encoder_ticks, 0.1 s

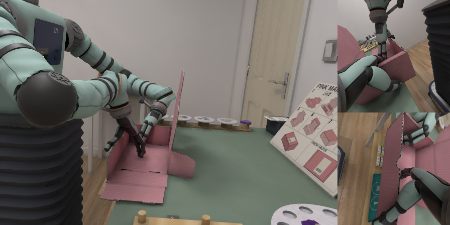R joints 54 45 -68 124 74 -104 68, 362 -109 828, -10 -40 -91, 66 66 -36, 81, tips 14 -22 97, 15 104 95, 3 102 97. L joints 47 40 -52 89 125 -77 -23, 393 62 820, -36 -15 -92, -4 99 -15, 7, tips 13 -30 104, 18 -49 105, 4 -50 105. Torso joints 250. Base. Camera 480 -812 1117, 1 98 -21, 100 1 8
2664,2558,1275,3460,2889,863,2818,81,14,-22,97,15,104,95,3,102,97,2584,2505,1453,3065,3470,1168,1784,7,13,-30,104,18,-49,105,4,-50,105,250,0,0,2048

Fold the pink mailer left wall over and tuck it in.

2670,2551,1266,3435,2916,853,2813,81,13,-22,97,17,100,97,3,100,99,2581,2496,1449,3046,3470,1164,1776,3,13,-32,103,17,-45,104,4,-50,104,249,0,0,2048
